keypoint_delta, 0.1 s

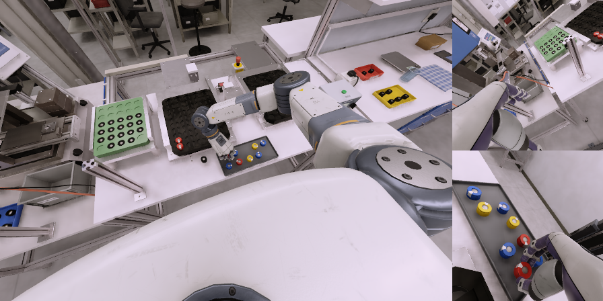R -3 647 330, 0 100 0, 76 0 -65, 23, tips 15 27 124, 24 66 125, 7 66 125, -10 40 65, -21 39 59. L -500 279 -155, 0 100 0, 39 0 -92, 96, tips 15 12 123, 21 -106 124, 4 -106 125, -13 -107 122, -28 -104 102. Base. Head -23 62. Camera 1536, 0 88 47, 100 0 0

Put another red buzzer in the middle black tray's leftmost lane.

R500471500513500489489500510t502520493i498491497m499491496r500500497l501500497 L500500500 B500500500 E501500
